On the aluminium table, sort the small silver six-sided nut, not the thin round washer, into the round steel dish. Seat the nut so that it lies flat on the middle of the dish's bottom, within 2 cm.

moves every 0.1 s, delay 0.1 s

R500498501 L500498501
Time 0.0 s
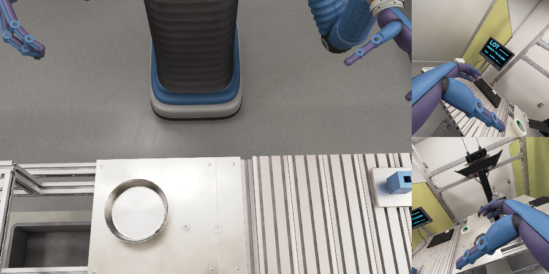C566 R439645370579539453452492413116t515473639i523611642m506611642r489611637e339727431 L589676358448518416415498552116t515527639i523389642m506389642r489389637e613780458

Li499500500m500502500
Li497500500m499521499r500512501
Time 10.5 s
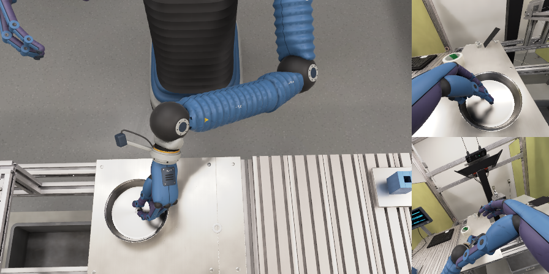C566 R439646370579539453452492413116t515473639i523611642m506611642r489611637e339727430 L463736305450582472462508592005t518477645i515451641m506463570r491465559e569753407

L510463509t498512500i500484501m500503506r500503508e504487492
L517458515t498512499i500486501m500501503r500501507e512485492
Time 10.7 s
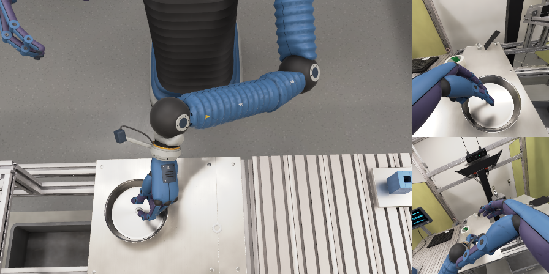C566 R439646370579539453452492413116t515473639i523611642m506611642r489611637e339727430 L464730306450582471462509592015t517483645i515442642m506463572r491467563e569751406

L524459520t498511498i499488500m500500503r500501504e523482493
L530461524t499511498i500489500r500500503e527485497
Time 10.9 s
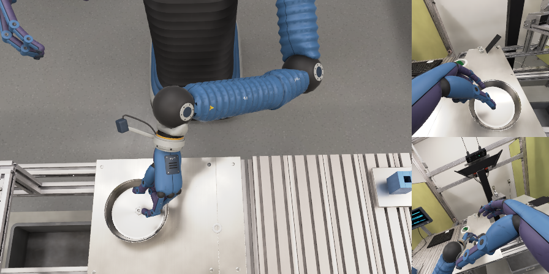C566 R439645370579539453452492413116t515473639i523611642m506611642r489611637e339727430 L466724308450582471462509592024t516488645i515434642m506465575r491468567e572748404

L532466527t499506499m500500503e531485499
L527475524i500496500m500501504e529488501
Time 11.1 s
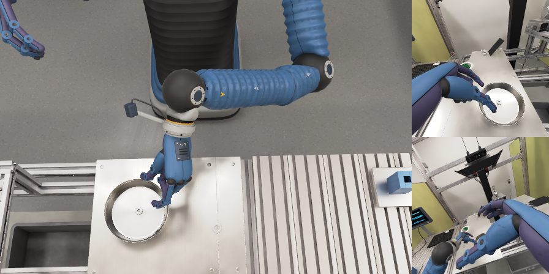C566 R439645370579539453452492413116t515473639i523611642m506611642r489611637e339727430 L473713313450582471462509592036t515496643i515425642m506465577r491469570e578744403

L521482518t500499500
L512490511t500498500
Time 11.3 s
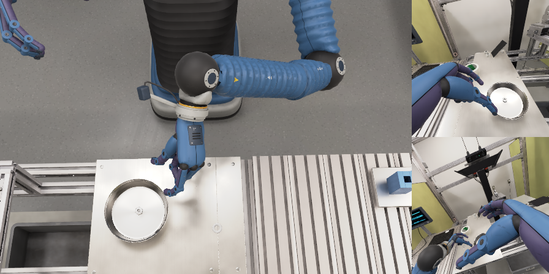C566 R439645370579539453452492413116t515473639i523611642m506611642r489611637e339727431 L479708318450581471462509592041t515499643i515422642m506465579r491468570e584741403

Lt500497501
L501498501t500498500
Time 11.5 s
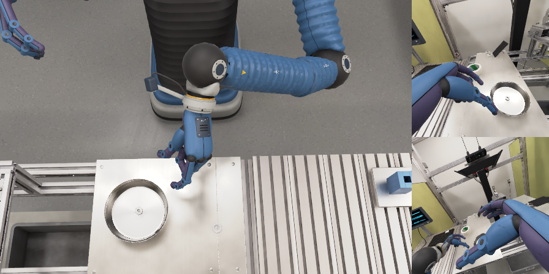C566 R439645370579539453452492413116t515473639i523611642m506611642r489611637e339727431 L482706321450582471462509592040t515498643i515421642m506465580r491468571e587740403

hold
hold
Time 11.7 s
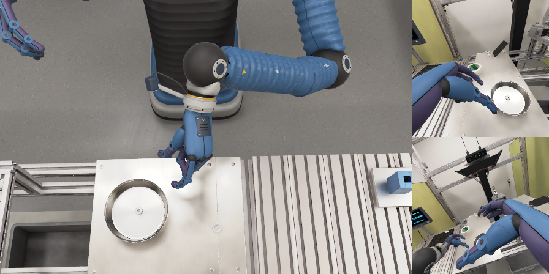C566 R439646370579539453452492413116t515473639i523611642m506611642r489611637e339727431 L482706321450582471462509592039t515497643i515421642m506465580r491468571e587740403

hold
hold
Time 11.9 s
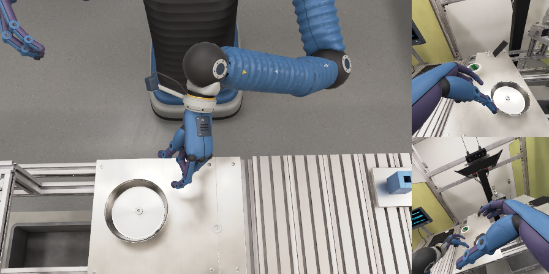C566 R439646370579539453452492413116t515473639i523611642m506611642r489611637e339727431 L482706321450582472462509592038t515496643i515421642m506465580r491468571e587740403

hold
hold
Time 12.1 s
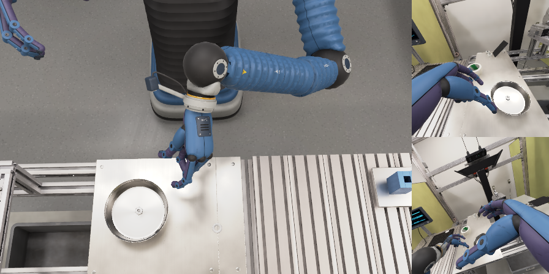C566 R439645370579539453452492413116t515473639i523611642m506611642r489611637e339727431 L482706321450582472462509592038t515496643i515421642m506465580r491468571e587740403

hold
hold
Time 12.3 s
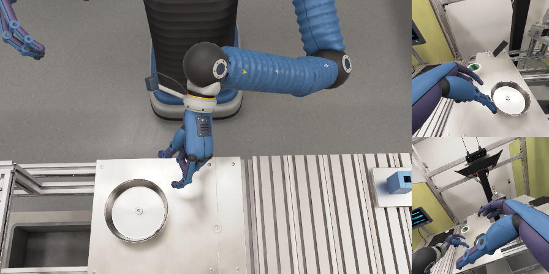C566 R439646370579539453452492413116t515473639i523611642m506611642r489611637e339727431 L482706321450582472462509592038t515496643i515421642m506465580r491468571e587740403

hold
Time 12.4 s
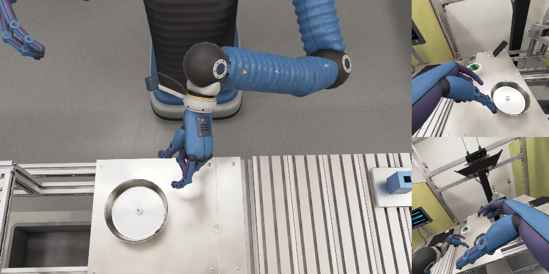C566 R439646370579539453452492413116t515473639i523611642m506611642r489611637e339727431 L482706321450582472462509592038t515496643i515421642m506465580r491468571e587740403

hold
hold
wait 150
done
